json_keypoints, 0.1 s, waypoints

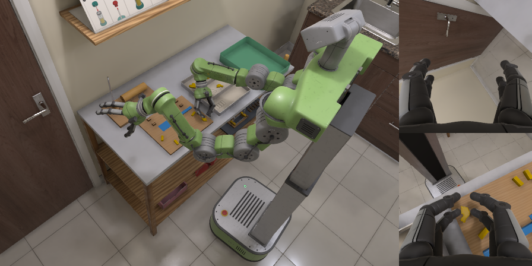R 469 16 921, -52 34 -78, 55 84 0, 17, tips 18 -16 146, 18 16 147, -18 18 147, -18 -17 147. L 591 493 1218, 66 38 -65, -58 -29 -76, 126, tips 18 74 147, 18 -74 147, -18 -74 147, -18 74 147. Base. Camera -69 919 2190, 31 -50 -81, -78 -62 8
{"right": {"points": [531.4, -24.5, 1015.2, 459.2, 0.9, 921.0, 479.3, 31.6, 921.0], "thumb": [18.4, -16.3, 146.3], "index": [18.4, 16.4, 146.6], "middle": [-18.4, 17.9, 147.0], "ring": [-18.4, -17.4, 146.8]}, "left": {"points": [511.2, 446.9, 1295.8, 548.4, 471.7, 1162.6, 632.8, 514.0, 1274.1], "thumb": [18.4, 74.0, 146.6], "index": [18.4, -74.1, 146.5], "middle": [-18.4, -74.1, 146.5], "ring": [-18.4, 74.1, 146.5]}, "base": [0.0, 0.0, 0.000]}

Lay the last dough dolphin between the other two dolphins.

{"right": {"points": [532.6, -26.2, 995.2, 460.4, -0.8, 901.0, 480.6, 30.2, 901.0], "thumb": [18.4, -15.7, 145.4], "index": [18.4, 16.4, 146.4], "middle": [-18.4, 18.0, 147.6], "ring": [-18.4, -17.0, 146.5]}, "left": {"points": [510.8, 447.9, 1296.2, 548.0, 471.8, 1162.8, 633.1, 513.4, 1274.0]}, "base": [0.1, 0.5, 0.000]}
